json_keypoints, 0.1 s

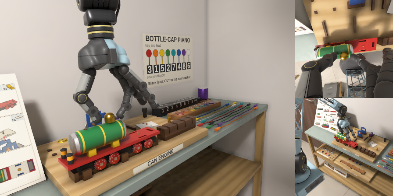R 676 202 158, 0 -1 -100, -7 -100 1, 39, tips 0 -33 176, 30 116 164, 0 30 178, -30 116 163. Camera 229 402 280, 80 -57 -19, -59 -81 -6
{"arm": {"points": [676.2, 203.4, 277.8, 678.5, 231.6, 157.5, 674.2, 172.9, 158.1], "thumb": [0.0, -32.5, 175.5], "index": [30.3, 116.3, 163.7], "middle": [0.0, 29.7, 177.8], "ring": [-30.3, 116.4, 163.3]}}

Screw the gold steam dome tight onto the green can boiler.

{"arm": {"points": [676.3, 203.6, 279.1, 678.6, 231.8, 158.8, 674.3, 173.2, 159.4], "thumb": [0.0, -32.2, 176.1], "index": [30.3, 123.6, 158.1], "middle": [0.0, 30.2, 177.8], "ring": [-30.3, 123.5, 157.7]}}
